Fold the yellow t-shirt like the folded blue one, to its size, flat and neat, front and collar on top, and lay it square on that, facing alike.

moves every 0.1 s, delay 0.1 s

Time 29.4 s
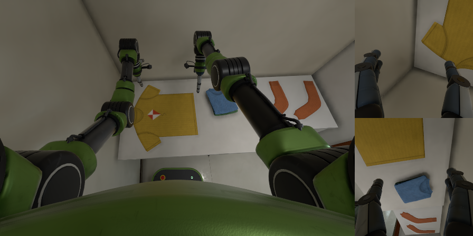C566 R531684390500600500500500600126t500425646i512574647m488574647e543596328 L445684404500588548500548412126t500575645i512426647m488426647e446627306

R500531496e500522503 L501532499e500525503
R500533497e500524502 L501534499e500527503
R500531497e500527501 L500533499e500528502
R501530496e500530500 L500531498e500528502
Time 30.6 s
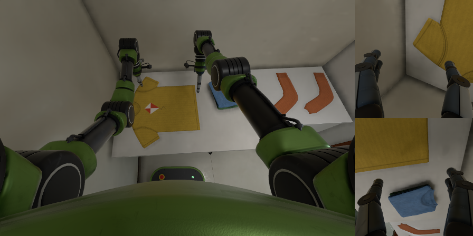C566 R536684394500600500501500600126t500425646i512574647m488574647e547597331 L450684409501588548499548412126t500575645i512426647m488426647e449628310

hold
hold
hold
R500500497501502501500 L500499498500502501500t500499500i500501500m500501500
R499501498502505501500t500501500 L500500497499505502500t500498500
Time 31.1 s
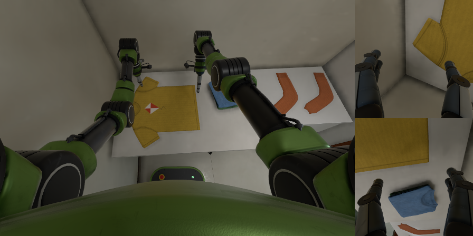C566 R536684394500600500501500600126t500425646i512574647m488574647e547597331 L450684409501588548499548412126t500575645i512426647m488426647e449628311

R498503499503509502500t500505502i500496501m500496501 L499501496499508504500t500494502i500504502m500504502
R497504501504513503500t500503500i500497500m500497500 L499501495498511506500t500497500i500503500m500503500
R496505503505516504500t500507502i500495502m500495502 L498502494497515508500t500492503i500507502m500507502
R496506504506519505500t500517504i500487504m500487504 L498503493496518510500t500499499i500501499m500501499
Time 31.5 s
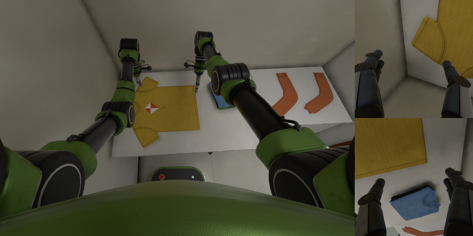C566 R534686396497600504514497599123t500430647i512570647m488570647e548603328 L450684408501589546486546412122t500569647i512431648m488431648e450628311

R496506504506521505500t500501500i500500499m500500499 L497503493496520510500t500496501i500502501m500502501
R496505503506522505500t500507501i500494501m500494501 L497503492496521510500t500486502i500510502m500510502
R496504502505523505500t500493496i500505497m500505497 L497504492496521510500t500499499i500501499m500501499
R497503501505523505500t500497497i500500498m500500498 L497504492496521510500t500494501i500505501m500505501
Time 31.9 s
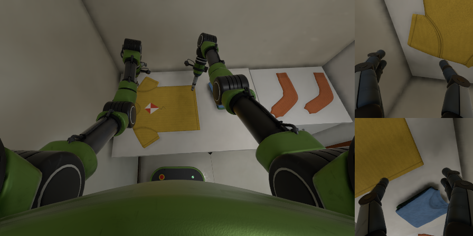C566 R533688398494599511537492593110t500437648i512564649m488564649e551612323 L448686406501591542462539416106t500560648i512437649m488437649e451628310

R498502500504523505500t500498497 L497504492496521510500t500505497i500496498m500496498
R499502498503522504500t500503499i500498499m500498499 L496504492496521510500t500500499i500500499m500500499
R500501497502522504500t500502500i500499500m500499500 L496503492496522510500t500488501i500510501m500510501
R500501496501522503500t500511502i500491502m500491502 L496503492496522509500t500498499i500502499m500502499
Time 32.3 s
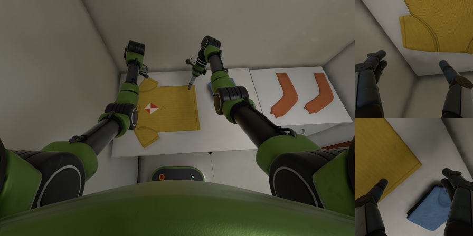C566 R532689398494598516559491580111t500436645i512564647m488564647e553620317 L447687403501593537439530427105t500560647i512438648m488438648e452630309

R500500495500522503500t500503500i500497500m500497500 L497503492496522509500i500501499m500501499
R500501493499522503500t500506501i500496501m500496501 L497504492496522508500t500503498i500500498m500500498
R501501492499521502500t500516501i500488501m500488501 L497504492496522508500i500502499m500502499
R502501491498521502500t500502499i500498499m500498499 L497503492496522508500t500491501i500505501m500505501
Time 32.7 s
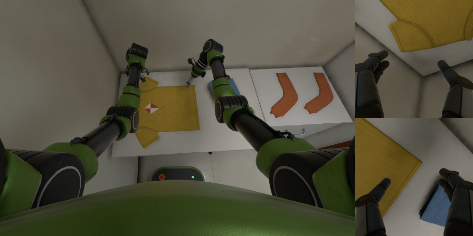C566 R532689397495598517577493563094t500446647i512557648m488557648e554626312 L446689401501594533420521443101t500559646i512441647m488441647e453632306

R503502490497521501500i500500498m500500498 L497503492497522508500t500478500i500515501m500515501
R503503489496522501500t500501499i500501499m500501499 L497504492497522508500t500499500i500501500m500501500
R503504489495522500500t500512499i500492500m500492500 L496504492496522507500t500494500i500507500m500507500
R503504488495522500500t500500499i500500499m500500499 L496503493496523507500t500507499i500499499m500499499
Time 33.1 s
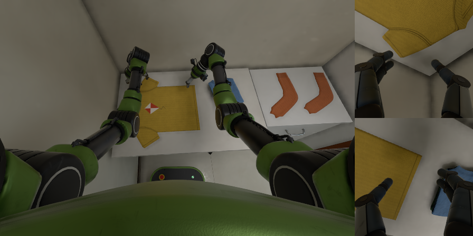C566 R533690394498599514590496543086t500451646i512553647m488553647e555630307 L445690399501596529407512464084t500549646i512448647m488448647e453635303

R503505488494522499500t500504500i500494500m500494500 L496504492496523507500
R504506487494522499500t500496500i500498500m500498500 L497504493497523507500t500503499i500500499m500500499
R503506488494522498500 L497504492497523506500
R503507487494522498500t500499500i500497500m500497500 L497504492496523506500t500497500i500503500m500503500
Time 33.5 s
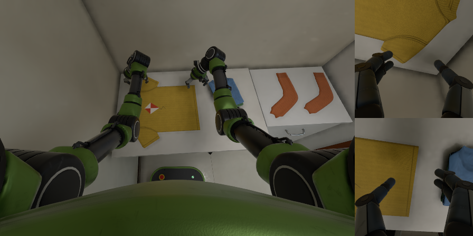C566 R535692390502600507598497520082t500451646i512550647m488550647e556634303 L444692397500597525401503488084t500551645i512450647m488450647e453637299

R502506488494522498500t500505500 L496503492496523506500t500493500i500505500m500505500
R502506488494523498500t500503500 L496503492496523506500t500497500i500503500m500503500
R501506489495523499500t500506500i500495500m500495500 L496503493496523505500t500493500i500506500m500506500
R500506489495523499500t500515498i500488499m500488499 L497504492496523505500t500485499i500512500m500512500
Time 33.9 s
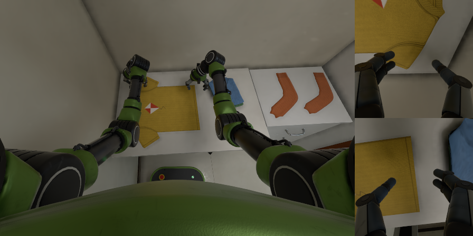C566 R535694387505600499600495495075t500454646i512547647m488547647e555636299 L443693395500598520401497514075t500546645i512454647m488454647e452640295

R500506489495523499500t500502500i500499500m500499500 L497504493497523504500t500496500i500503500m500503500
R500505490496523498500t500509499i500492499m500492499 L496504492497523504500t500491499i500508499m500508499
R499505492496524498500t500495501i500501500m500501500 L496504493497523504500t500505500i500498500m500498500
R498506493497524499500t500499500 L496503493496523504500t500503500i500500501m500500501
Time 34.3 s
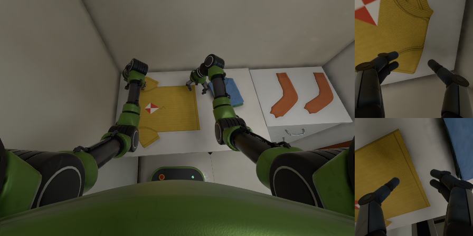C566 R535696383505600493595493470059t500463645i512539646m488539646e555639295 L441695393500599516408494539058t500537645i512462646m488462646e451642290

R498505495498524499500i500500501m500500501 L497504493496523503500i500499500m500499500
R498505495498524499500i500500501m500500501 L497504493496523503500t500499500
R497504497499524499500t500506500i500495500m500495500 L497504492497523503500t500493499i500505499m500505499
R497503499500524499500t500503501i500497500m500497500 L496504492497523503500t500497500i500503500m500503500
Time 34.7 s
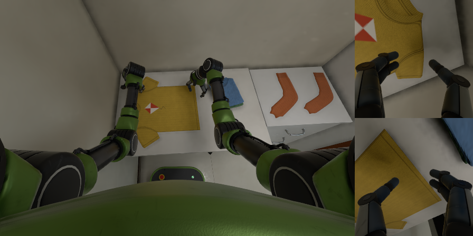C566 R534698382504599489584491446061t500461645i512539647m488539647e555641292 L441696391500599511421493562059t500538645i512462646m488462646e450644287

R497503501501524499500t500507499i500495499m500495499 L496503492497523502500t500493500i500506500m500506500
R497503502502523499500t500516497i500487498m500487498 L496503493496524502500t500486498i500512499m500512499
R497503504503523500500t500503500i500498500m500498500 L497504493496524502500t500497500i500503500m500503500
R497502506504523500500t500509499i500492499m500492499 L496503493496524502500t500491498i500508499m500508499
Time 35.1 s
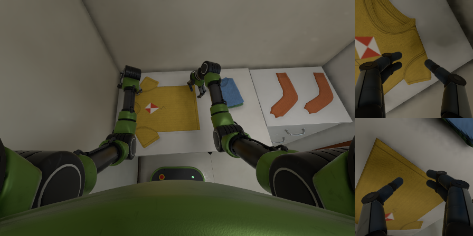C566 R533699383502599489567491426040t500473644i512530646m488530646e554642290 L439698389500600507440495580040t500528644i512471646m488471646e449645284

R497501508505523500500t500495502i500501501m500501501 L496503493496523501500t500505502i500498501m500498501
R497500510506522500500t500497501 L496503492496523501500t500502502i500499501m500499501
R498499511506519500500i500501501m500501501 L497504493497521500500i500498501m500498501
R498498511506516500500t500499500i500499500m500499500 L497503494497518500500i500501500m500501500
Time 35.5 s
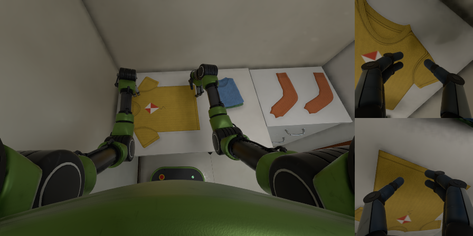C566 R533700386500600493549494413043t500470645i512530647m488530647e553643288 L438699387500600503460497592043t500530646i512470647m488470647e448646282

R498497509506512499500 L498502495498515500500i500501500m500501500
R499498507505509499500 L499501497499511500500
R500498504 Lt500500499
R500499502502503500500 L500499498500503500500
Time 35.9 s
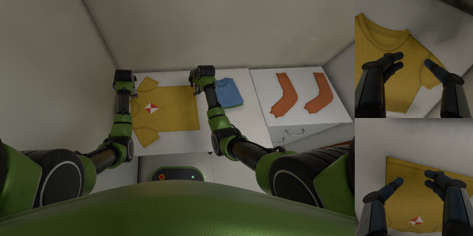C566 R532700389500600500536500407043t500470645i512529647m488529647e552643287 L438700385500600500476500597042t500530646i512471647m488471647e446646281

R500499500
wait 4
R501499498
L501499498
hold
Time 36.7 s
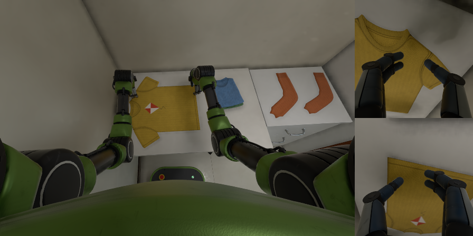C566 R532699389500600500535500406043t500470645i512529647m488529647e552643287 L438700385500600500477500597042t500530645i512471647m488471647e446647281

hold
hold
R500501499 L500501499
R499504498 L499504499
R499508498 L499508499
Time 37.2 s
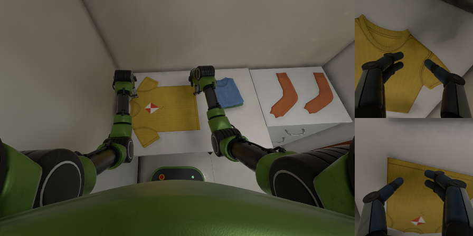C566 R532700389500600500535500406043t500470645i512529647m488529647e552643287 L438700385500600500477500597042t500530645i512471647m488471647e446647281

R498511498500501500500 L499511499500501500500
R498514498 L499514500
R497515498 L499515500
R497515498 L499515500
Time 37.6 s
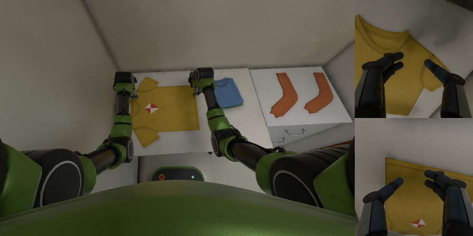C566 R532704389500600500534500406043t500470645i512529647m488529647e552643287 L437704385500600500477500597042t500530645i512471647m488471647e446647281

R498515498 L499515500
R498514498500501500500 L498514500500501500500
R498514498 L498514500
R498512498 L499512500
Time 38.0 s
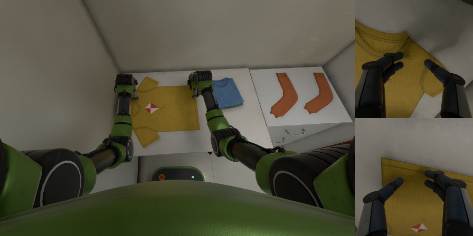C566 R531708389500600500534500406043t500470645i512529646m488529647e552643287 L437708385500600500478500598042t500530645i512471647m488471647e446646282

R498510499 L499509500
L500505499
hold
hold
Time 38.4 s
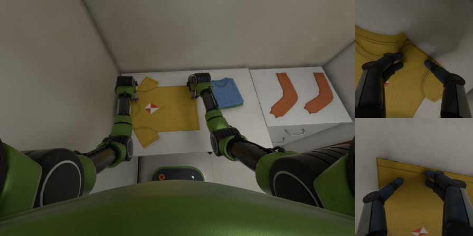C566 R530712389500600500533500406043t500470645i512529647m488529647e551643287 L436712385500600500478500598042t500530645i512471647m488471647e446646282

L500500499
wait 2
R500500499 L500500500
R500501500 L500501500
R500503501 L500502500
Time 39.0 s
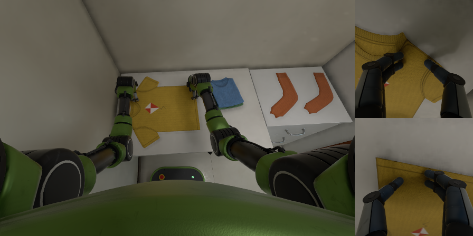C566 R530712389500600500533500406043t500470645i512529646m488529647e551643288 L436712386500600500478500598042t500530645i512471647m488471647e446646282

R500503501
R500503501 L500502500
R500503501 L500502500
hold
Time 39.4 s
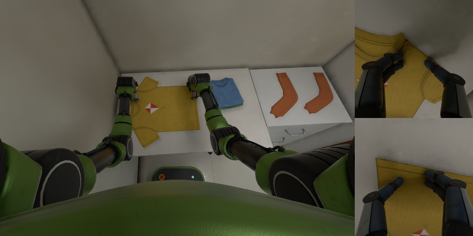C566 R530713389500600500533500406043t500470645i512529646m488529646e551642289 L436713386500600500478500598042t500530645i512471647m488471647e446646283

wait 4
Ri500499500m500499500
hold
hold
R501501499 L500501500
hold
R501502499 L500502499
hold
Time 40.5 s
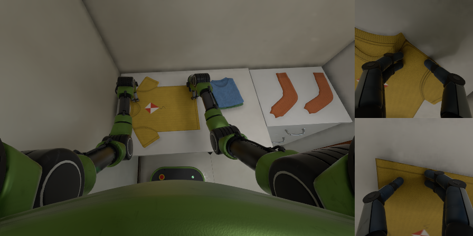C566 R530713390500600500533500406042t500470645i512529646m488529646e551642289 L436713386500600500478500598042t500530645i512471647m488471647e446646284

hold
Lt500498500i500502500m500502500
Rt500509498i500493499m500493499 Lt500491498i500507498m500507498
Rt500521493i500484496m500484496 Lt500480494i500516496m500516496
R500502499t500532487i500475492m500475492 L500502500500500500500t500470487i500525492m500525492
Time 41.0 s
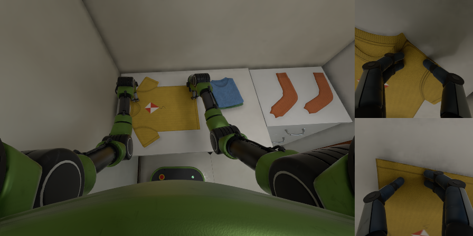C566 R530714390500600500533500406034t500475644i512526646m488526646e551642290 L436714386500600500478500598033t500525644i512475646m488475646e446646284

Rt500528487i500476492m500476492 Lt500473487i500524492m500524492
R500500499t500515494i500485495m500485495 Lt500485494i500515495m500515495
Rt500503502i500493500m500494500 L501498499500500500500t500494500i500508499m500508499
Rt500501502i500496500m500496500 Lt500499503i500504501m500503501
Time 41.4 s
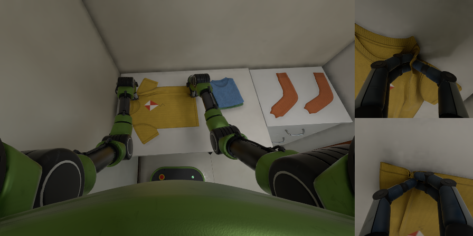C566 R530714389500600500533500406000t500497637i512508642m488508642e551642289 L436714386500600500478500598000t500506638i512490643m488491642e446646283

Rt500497503i500499501m500500501 L501499499499500500500t500502503i500502501m500501501
Rt500491505i500504502m500505502 L500499499t500503502i500501500
Rt500486506i500508503m500508503 Lt500504502i500499500m500499501
Rt500487505i500509503m500508503 Lt500507503i500496502m500495502
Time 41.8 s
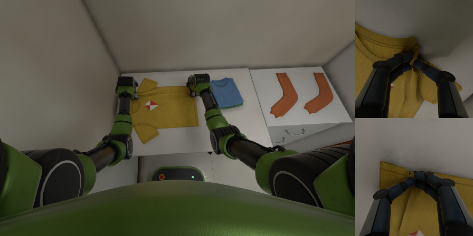C566 R530714390500600500533500406004t500489642i512510644m488511644e551642289 L436714386500600499478501598002t500509641i512490644m488490644e446645284

Rt500489504i500509503m500507503 Lt500509504i500493503m500493503
Rt500492503i500507503m500506503 Lt500508503i500493502m500493502
Ri500506502m500505502 Lt500506503i500494502m500494502
Ri500505502m500505502 Lt500504502i500495502m500495502
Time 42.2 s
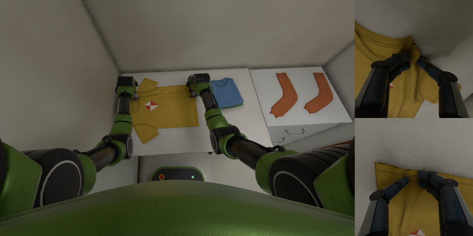C566 R530713390500600500533500406018t500481646i512517646m488516647e551642289 L436714386500600499478501598015t500517645i512485646m488485646e446645284

Rm500504501 Lt500504501i500496501
Rm500504501 Lt500503501m500497501
hold
Rt500498501i500503501
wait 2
Rt500499501 Lt500501500i500500501
hold
Rt500503499i500498500m500498500 Lt500497499i500502499m500502499
R501503498499500500500t500509497i500494498m500493498 Lt500491497i500506498m500507498
Rt500515494i500489496m500488496 Lt500484494i500512496m500512496
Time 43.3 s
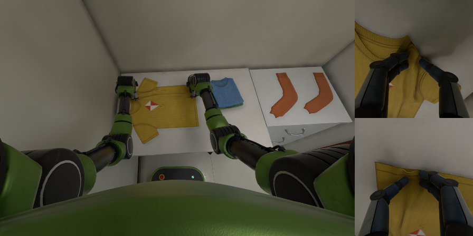C566 R530713390500600500533500406018t500482646i512517647m488517647e551642290 L436714387500600499478501598018t500518645i512483647m488483646e446645285

R500502499498500499500t500519491i500484494m500484494 Lt500478489i500517493m500518493
R500501499t500519489i500483493m500484493 Lt500477487i500520491m500520491
Rt500513493i500488495m500489495 Lt500482490i500516493m500516493
R500499499499500500500t500514493i500487495m500488495 L500499499499500500500t500480489i500518492m500518492
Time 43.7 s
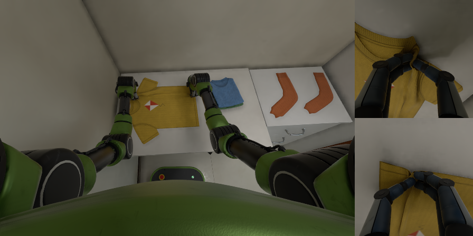C566 R530714390501600498533498406000t500495640i512508643m488506643e551642290 L436714386500600499478501598000t500505640i512491644m488492644e446645284

R500499499499500500500 Lm500517492
R500500500498500500500t500519489i500482492m500484492 Lt500479488i500519491m500519491
Rt500521487i500481491m500483491 Lt500479487m500520490
R500500499498500499500m500482491 Lt500478487
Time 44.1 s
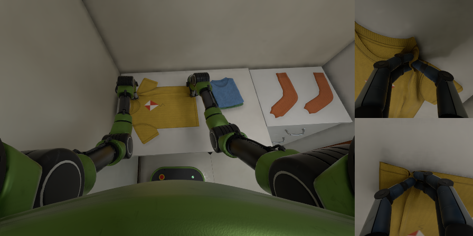C566 R530714390501600497533497406000t500495641i512507644m488506643e550641291 L436714386500600498478502598000t500505641i512492644m488492644e446645285

Rt500521487i500480490 Li500520490
hold
R501500499 Lt500478486
Rt500522486
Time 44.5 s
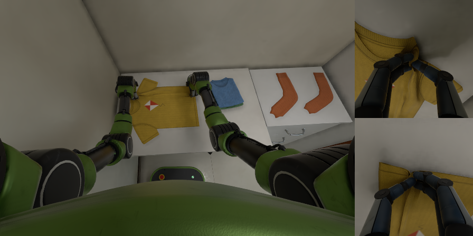C566 R530714390502600495533495406000t500495641i512507644m488505643e550641292 L436714386500600498478502598000t500505641i512492644m488492644e446645285

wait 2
R500498499 L501498499
R500497499 L501496499
R500494499 L500494499
R500492499m500482490 L500492499
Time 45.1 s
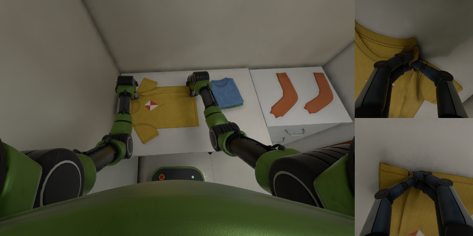C566 R530713390502600495533495406000t500496641i512507644m488505644e550641292 L436713386500600498478502598000t500505641i512492644m488492644e446645284

R500490499 L500490499
R500489499 L500489499
R501489499 L500489499
R501489499 L500489499
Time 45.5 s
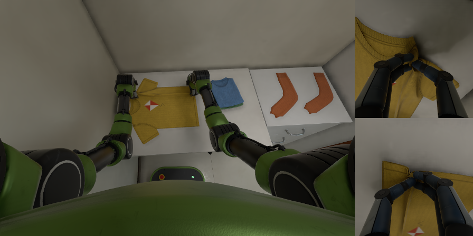C566 R530710389502600495533495406000t500496641i512507644m488505643e550641291 L436710386500600498478502598000t500505641i512492644m488492644e446645284

R501489499 L501489499
R500489499 L501489499
R500490500 L501491499
R500492500 L500493499
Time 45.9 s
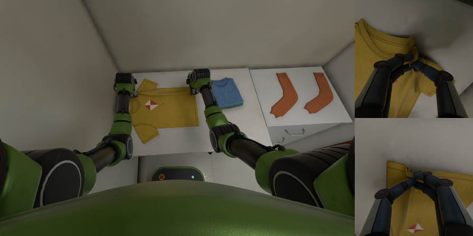C566 R530707390502600496533495406000t500496641i512507644m488505643e550641290 L436707386500600498478502598000t500505641i512492644m488492644e446645284

L500495499
hold
hold
hold
hold
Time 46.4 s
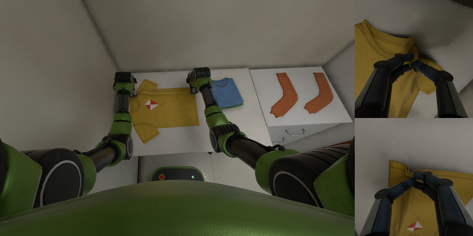C566 R530706390502600495533495406000t500496641i512507644m488505643e550641291 L436706386500600498478502598000t500505641i512492644m488492644e446646284

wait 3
R501495499 L500496499
R501491500501500500500 L500492500501500500500
R501485502502500500500 L501486500502500500500
R500481503503500500500 L501480500504500500500
R500476504504500500500 L501475500504500500500
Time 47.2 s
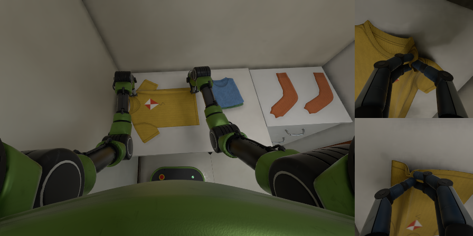C566 R530703390502600497533496406000t500496641i512507644m488505643e551642290 L436704386500600499478501598000t500505641i512492644m488492644e446646283

R500472504505500500500 L500471500505500500500
R500469505506500501500 L500469501505500500500
R501468505506500501500 L500468501505499500500
R501468506506500501500 L500468501505499500500
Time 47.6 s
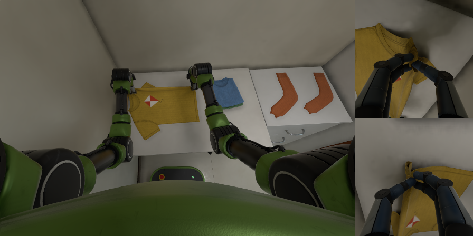C566 R530695392501600502533502406000t500496641i512507644m488505643e551642289 L436695387500600504478496598000t500505641i512492644m488492644e446647281

R501468506505500500500 L500468501505499500500
R501468506505500500500 L501468501505500500500
R500468505505500500500 L501468501505500500500
R500468505506500500500 L501468500505500500500
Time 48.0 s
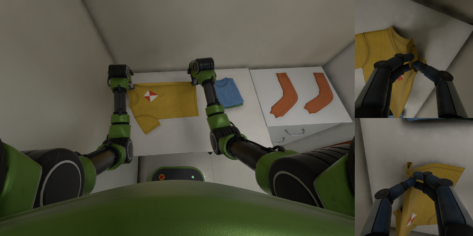C566 R530686394501600508533507406000t500496641i512507644m488505643e551642289 L436686388500600509478491597000t500505641i512492644m488493644e446647280

R500468505506500500500 L500468500505500500500
R500468506506500501500 L500468500505499500500
R501468506506500501500 L500468501505499500500
R501470505505500501500 L501470501505499500500
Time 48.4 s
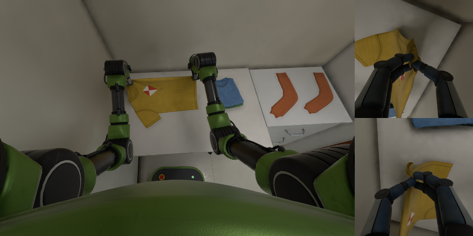C566 R530675397501599515533514407000t500496641i512507644m488505644e551642289 L436675388500599515477485596000t500505641i512492644m488493644e446647280

R501473504505500500500 L501473501504500500500
R500478503 L501479500503500500500
R500484502503500500500 L500484500
R500489501 L500490500502500500500
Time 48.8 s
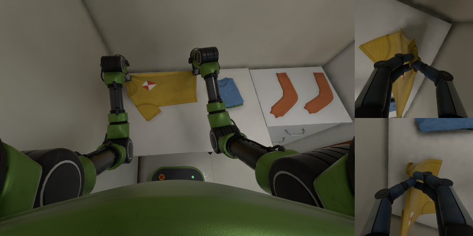C566 R530667398500598520533518407000t500496641i512507644m488505644e551642290 L437667389500598520477481595000t500505641i512492644m488493644e446647281

L500494499
hold
hold
hold
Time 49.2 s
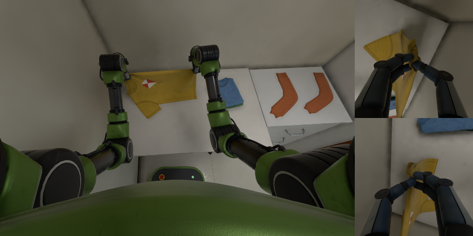C566 R530665399500598521533520408000t500496641i512507644m488505644e551641290 L436665389500598521477480595000t500505641i512492644m488493644e446647280

hold
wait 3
R500496501 L500496501
R500492503501500500500 L500491503501500501500
R500486507502499501500 L499485506502499501500
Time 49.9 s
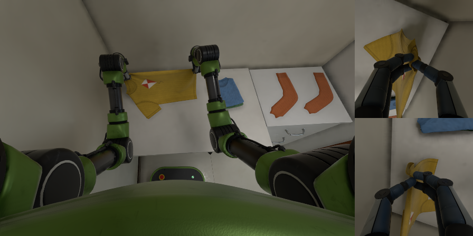C566 R530664399500598521533520408000t500496641i512507644m488505644e550641291 L436664389500598521477480595000t500505641i512492644m488493644e446647281

R500480509503499501500 L499480509503499501500
R500475512504499501500 L499475511504499501500
R499471514505500502500 L499471513505499501500
R498468515505500502500 L499468514505499501500
